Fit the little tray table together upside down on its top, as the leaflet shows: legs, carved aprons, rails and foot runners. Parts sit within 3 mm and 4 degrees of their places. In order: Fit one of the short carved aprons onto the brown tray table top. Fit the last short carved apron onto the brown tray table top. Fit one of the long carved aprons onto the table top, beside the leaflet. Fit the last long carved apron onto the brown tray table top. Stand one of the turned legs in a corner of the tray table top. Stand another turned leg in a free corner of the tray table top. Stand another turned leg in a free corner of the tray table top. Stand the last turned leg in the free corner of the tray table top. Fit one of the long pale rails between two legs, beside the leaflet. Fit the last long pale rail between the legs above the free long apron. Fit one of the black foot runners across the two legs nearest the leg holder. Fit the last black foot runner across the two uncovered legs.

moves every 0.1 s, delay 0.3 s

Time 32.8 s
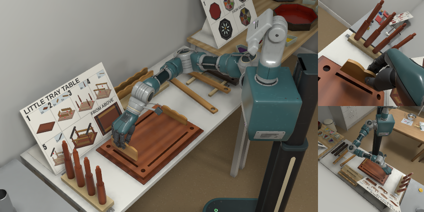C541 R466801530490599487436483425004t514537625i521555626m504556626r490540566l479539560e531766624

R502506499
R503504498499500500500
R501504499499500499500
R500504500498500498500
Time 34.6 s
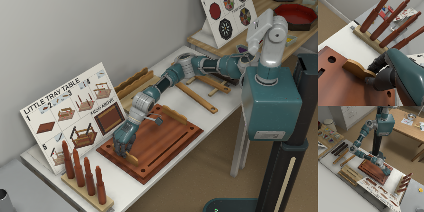C541 R466813530490599489436485425004t514537625i521556626m504556626r490540566l479539560e533771622

Rt498492500i501504500m499504499
Ri501504500m499504499
Rt498497501i501504500m500505500
Rt499500500i500504500m500504500
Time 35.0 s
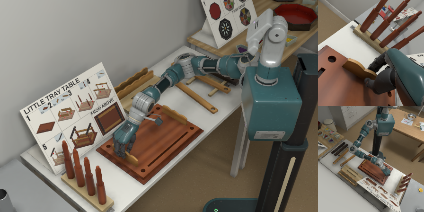C541 R466814530490599489436485425013t514532623i520560627m505560626r490540566l479539560e533771622

Ri500504500m500503500
Ri500504500
hold
Ri500501499
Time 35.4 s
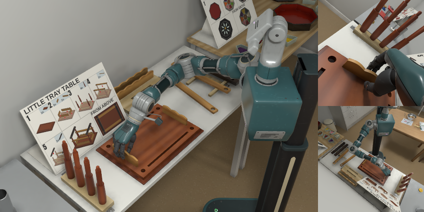C541 R466814530490599489436485425024t512526624i521565627m504566625r490540566l479539560e533771622

R501498499t503500501i503498499m502499500
R501491499
R501481500
R501470503500502500500
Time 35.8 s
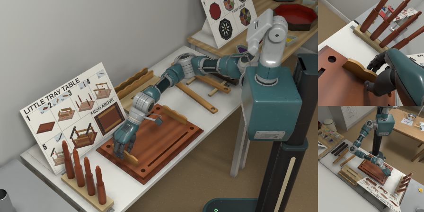C541 R466814530490599489436485425026t512527624i521568626m504567625r490540566l479539560e533771622

R502464510500505500500
R505471523500510501500
R508482535500514501500
R510493543500517501500e527492530
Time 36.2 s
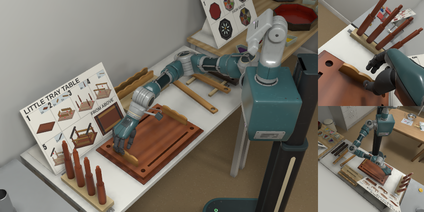C541 R466805531490599489434485426025t515527625i524567626m506566625r490540566l479539560e532769623

R510497546500518501500
R510500547500519501500
R510501546500519501500
R509500546500519501500
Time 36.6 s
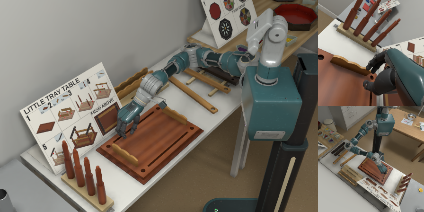C541 R469798546486599491421483441025t515527625i524567626m506566625r490540566l479539560e539765632

R508500547501519501500
R506499547501520501500
R505500546501519501500
R503500547500519501500
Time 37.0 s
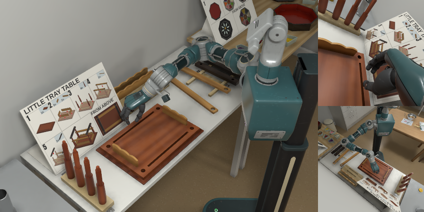C541 R473798566482598494408481465025t515527625i524567626m506566625r490540566l479539560e552762643

R501500547500519501500
R500499547500519501500
R499500547501519501500e517486509
R499499547501519501500
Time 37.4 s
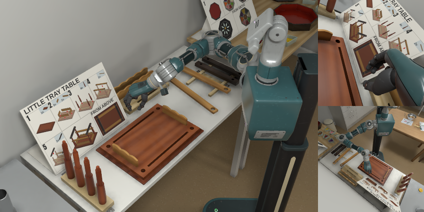C541 R474799586480598499402480491025t515527625i524567626m506566625r490540566l479539560e563758649

R499499547500519501500
R499499547500520501500
R499499546501520501500
R498499546501519501500
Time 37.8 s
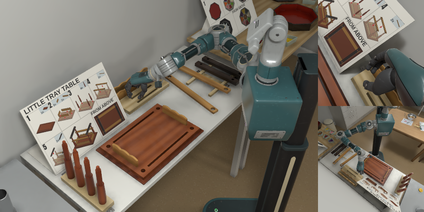C541 R474799606479598505404479518025t515527625i524567626m506566625r490540566l479539560e571753653

R498500546501518501500
R499500544501518501500
R499500540501517501500
R499505533501514501500
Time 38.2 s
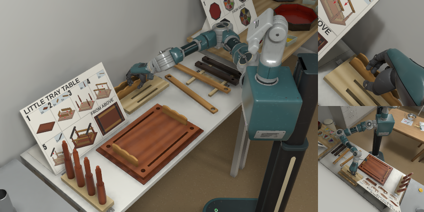C541 R473799626480597511413478543025t515527625i524567626m506566625r490540566l479539560e575751654

R500512525501510501500
R501515514501506501500
R501514506
R500508500500501500500
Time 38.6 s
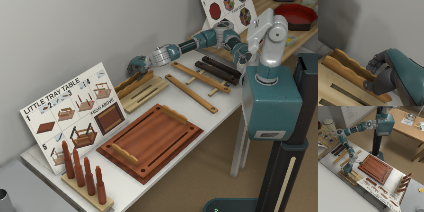C541 R472800642482597515425476561025t515527625i524567626m506566625r490540566l479539560e576750655

hold
R501499499
hold
hold
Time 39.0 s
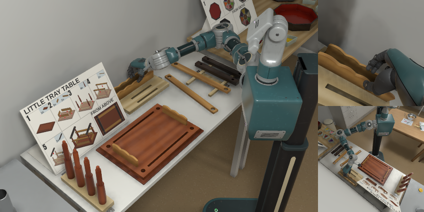C541 R472805645482597516427476564025t515527625i524567626m506566625r490540566l479539560e576752654

hold
R501505499t500502500i500498500m500499500
R501511498500500501500
R501515498m500499500
R501515498
R501514499
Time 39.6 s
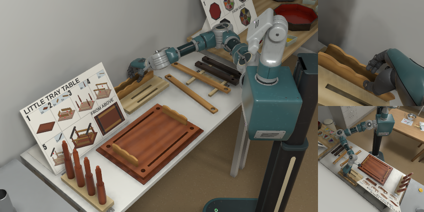C541 R472806645482597516427476564024t515527625i524566626m506566625r490540566l479539560e576752654

R501512499
R501506499
hold
R501499499
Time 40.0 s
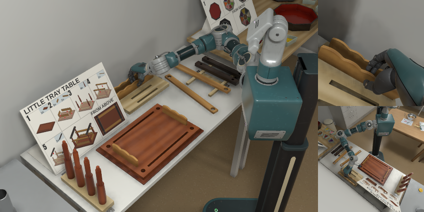C541 R472812644482597516427476564021t515529625i524565626m506565625r490540566l479539560e575755654

hold
Rt501508500i497496500m498496501
Rt501509500i498496500
Rt501509499m498496500
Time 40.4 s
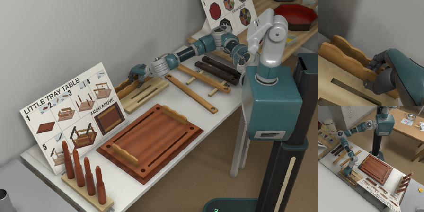C541 R472814644481597516427476564021t515529625i524565626m506565625r490540566l479539560e575755653

Ri500496500m499496500
Rt500502500i500496500m500495500
Rm500495500
Rt499503500i499496500m500495500
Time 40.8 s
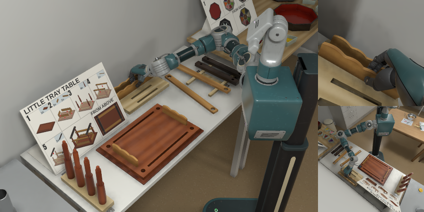C541 R472814644482597516427476564008t516538624i522561626m504561626r490540566l479539560e575755653

Rt499506499i499496500m500494499
Rt499508497m501494498
Rt499507498i499493498
Rt498506498
